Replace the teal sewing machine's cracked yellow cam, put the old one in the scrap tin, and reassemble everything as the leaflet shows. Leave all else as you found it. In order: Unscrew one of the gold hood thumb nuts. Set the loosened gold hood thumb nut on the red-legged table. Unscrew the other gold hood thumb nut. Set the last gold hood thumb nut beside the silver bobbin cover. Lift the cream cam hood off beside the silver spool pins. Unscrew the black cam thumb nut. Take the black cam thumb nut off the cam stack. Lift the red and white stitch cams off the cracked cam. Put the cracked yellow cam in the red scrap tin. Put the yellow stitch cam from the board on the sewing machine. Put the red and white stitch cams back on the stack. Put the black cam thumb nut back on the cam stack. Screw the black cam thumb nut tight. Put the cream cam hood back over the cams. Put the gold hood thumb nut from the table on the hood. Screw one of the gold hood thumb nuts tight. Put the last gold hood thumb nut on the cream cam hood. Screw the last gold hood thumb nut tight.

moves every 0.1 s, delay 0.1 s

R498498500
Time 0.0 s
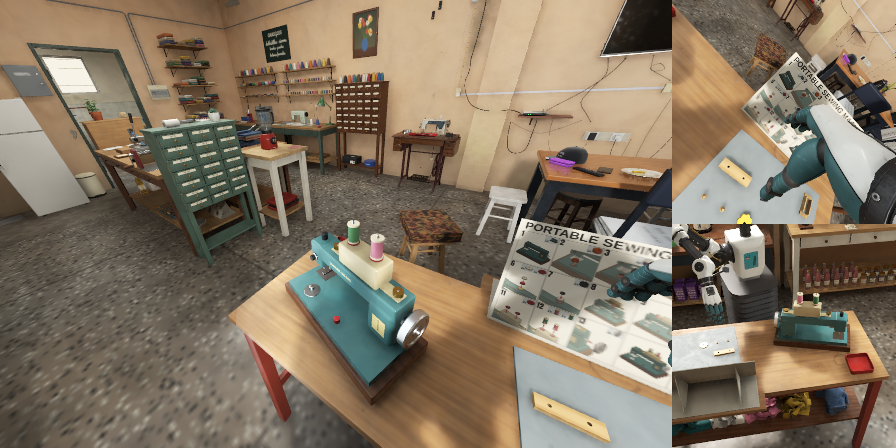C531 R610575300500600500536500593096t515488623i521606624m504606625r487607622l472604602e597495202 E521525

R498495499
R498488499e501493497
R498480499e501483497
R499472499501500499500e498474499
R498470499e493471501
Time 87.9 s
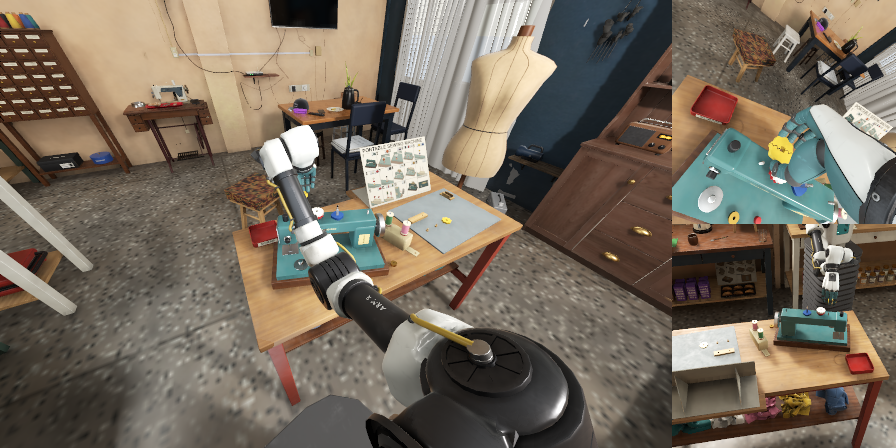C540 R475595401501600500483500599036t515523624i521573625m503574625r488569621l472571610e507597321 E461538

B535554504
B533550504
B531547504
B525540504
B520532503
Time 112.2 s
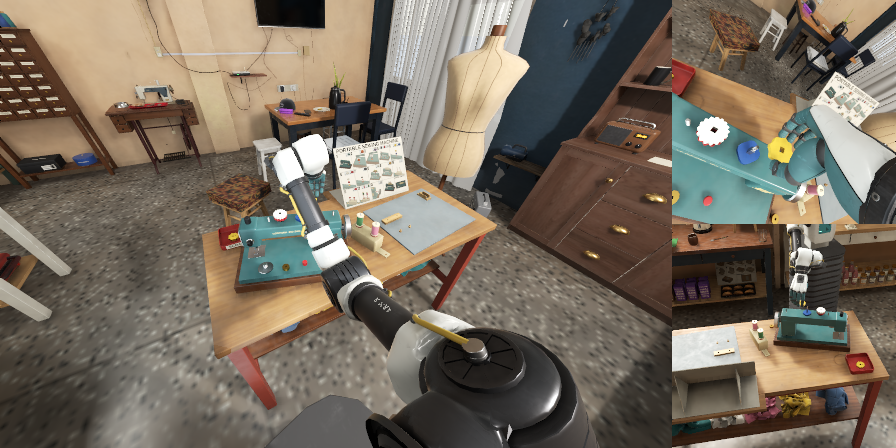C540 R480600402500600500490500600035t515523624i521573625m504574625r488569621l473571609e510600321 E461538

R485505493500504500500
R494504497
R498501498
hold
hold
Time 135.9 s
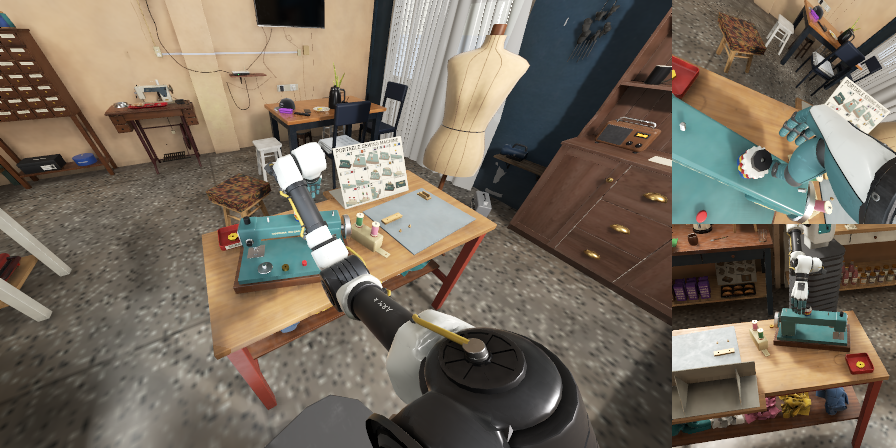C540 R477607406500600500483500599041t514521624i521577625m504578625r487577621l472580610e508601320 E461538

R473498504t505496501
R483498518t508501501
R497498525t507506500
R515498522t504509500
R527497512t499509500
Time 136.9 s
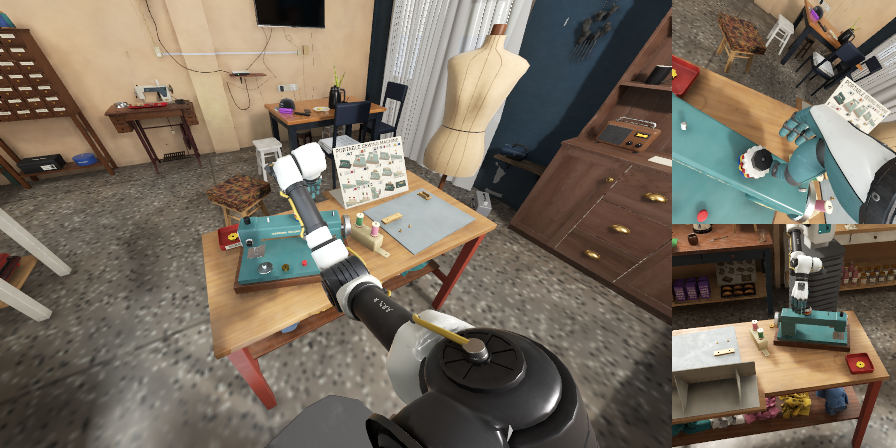C540 R476607405500600500483500598041t512521624i521577625m504578625r487577621l472580610e507602319 E461538

Rt503495500
R499498499t502498500
Rt502499500
hold
hold
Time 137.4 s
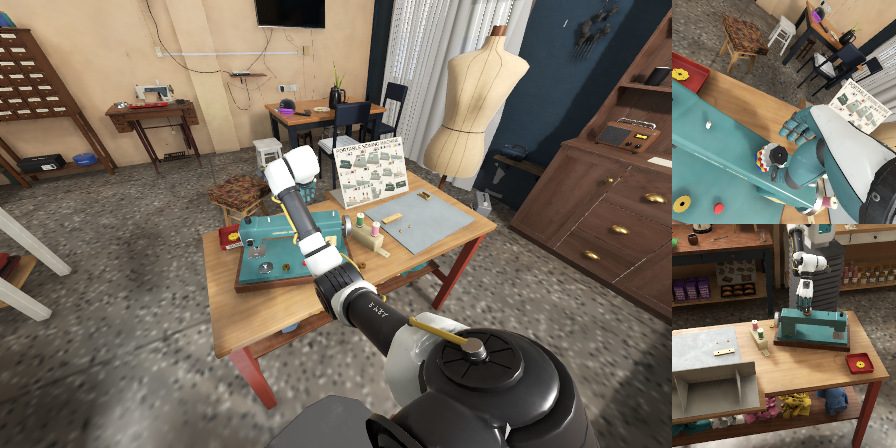C540 R474607403500600500483500598047t514516624i521577625m504578625r487577621l472580610e506602318 E461538

R489498504t500501500
R480498512
R483498520
R496498525
R514498521t500508500
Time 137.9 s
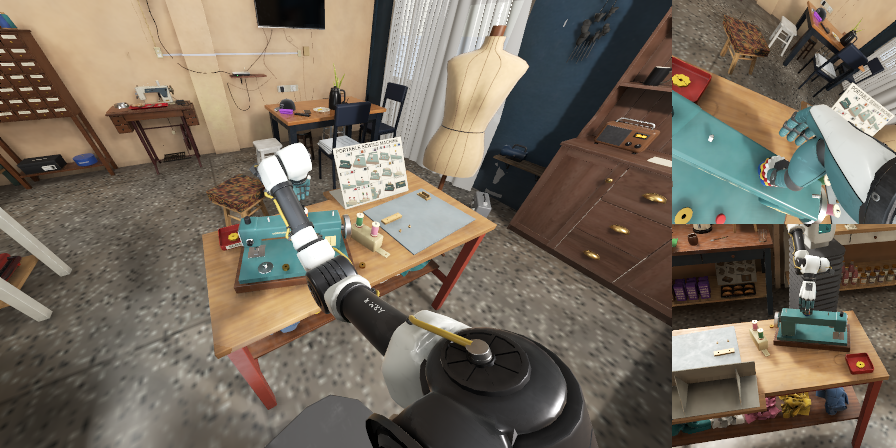C540 R469607407500600500482501598052t515510624i521577625m504578625r487577621l472580610e501597320 E461538

R527498511t498508500
R529499493t494504500
R521499478t493499500
R501498472t497497500
R484497477t500496500
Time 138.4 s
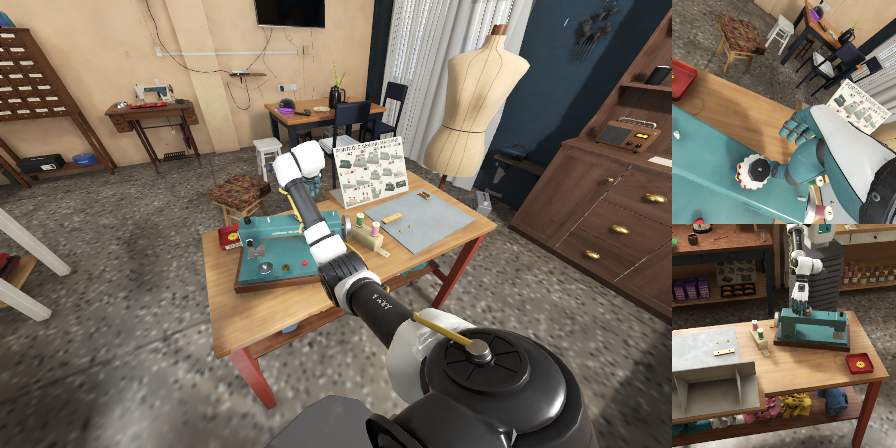C540 R478607408500600500483500599042t514520624i521577625m504578625r487577621l472580610e508601320 E461538

R475498489
R475498502t504498501
R480499517t506501500
R490499526t506506500
R512498526t504508500
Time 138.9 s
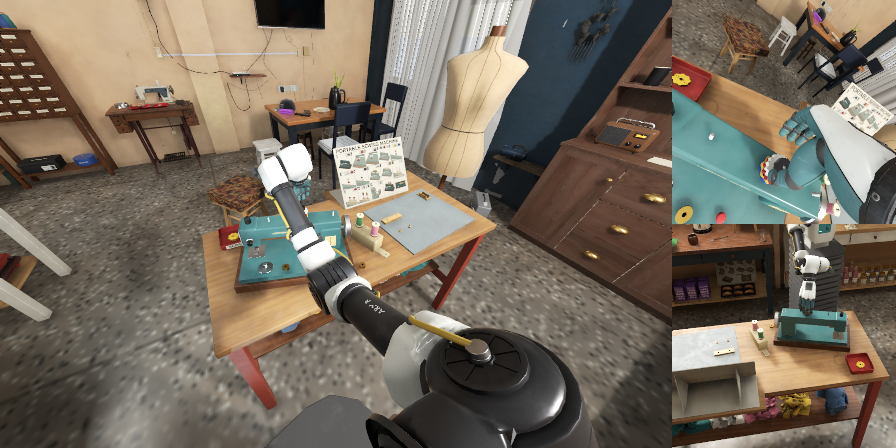C540 R468607409500600500482500598052t516510625i521577625m504578625r487577621l472580610e501595322 E461538

R531497516t500506500
R531497493t498501500
R517497474t497499500
R498498470t498498500
R484498477
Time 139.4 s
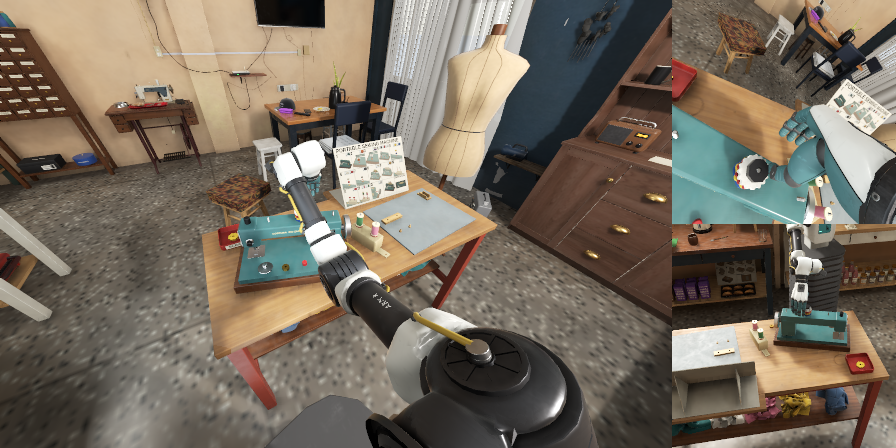C540 R478606408500600500483500598044t515518624i521577625m504578625r487577621l472580610e508601320 E461538

R476499490
R474499498t504499500
R483498496t506502500
R496498491t507507500
R517498494t502503500
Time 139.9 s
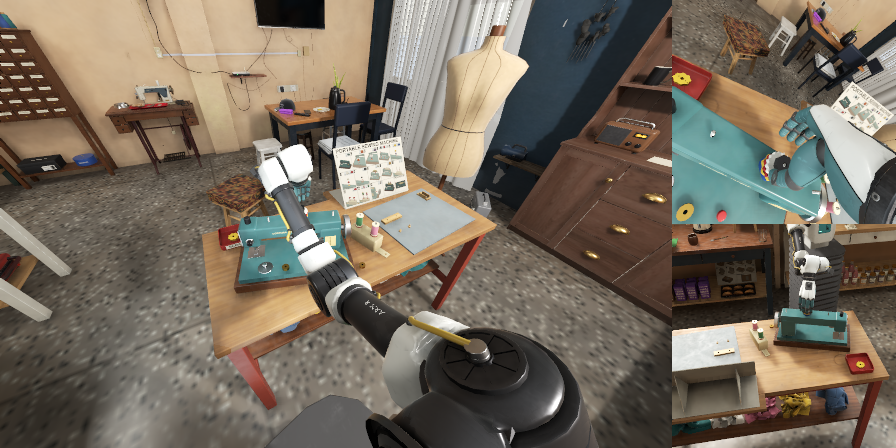C540 R469607404500600500482500598049t514513624i521577625m504578625r487577621l472580610e502600319 E461538

R531498502t500501500
R525497512t499500500
R509498515
R494498505
R488498491
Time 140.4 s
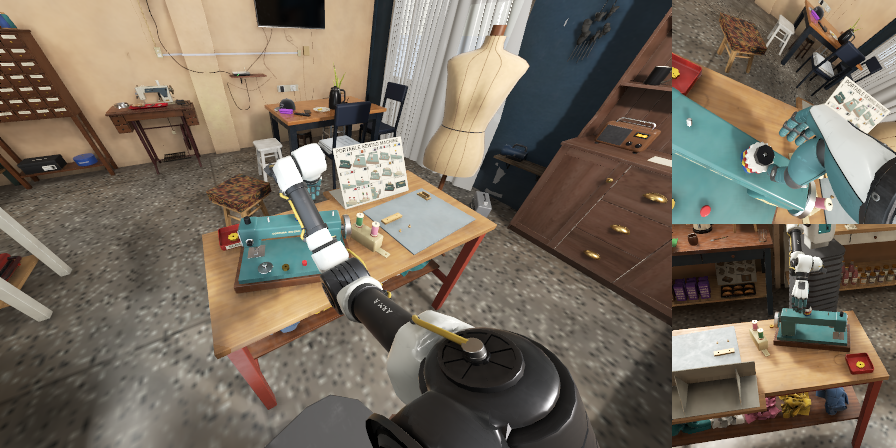C540 R478607407500600500483500598046t516516624i521577625m504578625r487577621l472580610e508601321 E461538

R484498487
R481498491
R479498500t506502501
R481498504t509504501
R488498497t512508501
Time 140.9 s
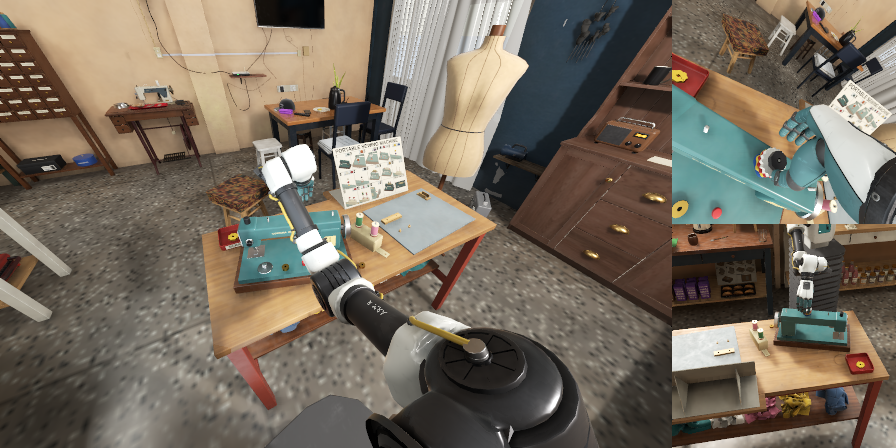C540 R471607405501600500482500598052t507510624i521577625m504578625r487577621l472580610e503600319 E461538

R498498489t513513500
R519499491t504506499
R532498500t498500500
R527497511t496498500
R511497516t493500500
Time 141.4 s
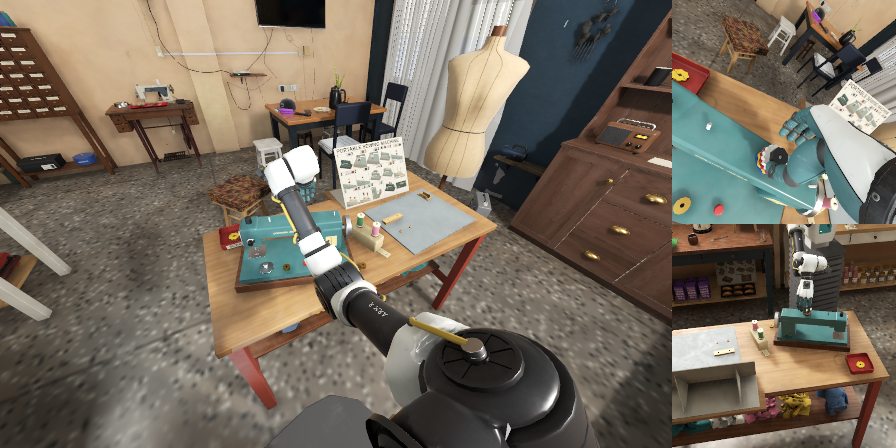C540 R477607404500600500483500598046t519516625i521577625m504578625r487577621l472580610e510602320 E461538

R495498505
R488498491t499500500
R483498487
R481498491t504499500
R478498496t508499500
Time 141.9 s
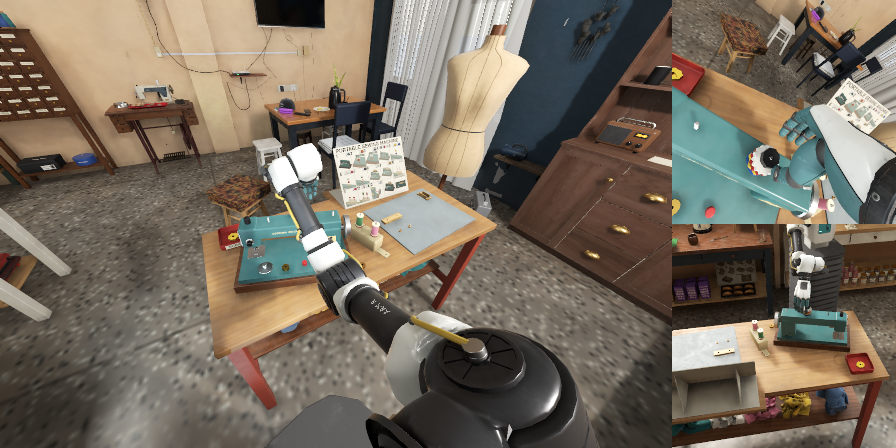C540 R474607405501600500483500598045t506517624i521577625m504578625r487577621l472580610e505601319 E461538

R480498497t514499501
R493498494t519502502
R508497491t520507501
R516498493t505504500
Rt496501500
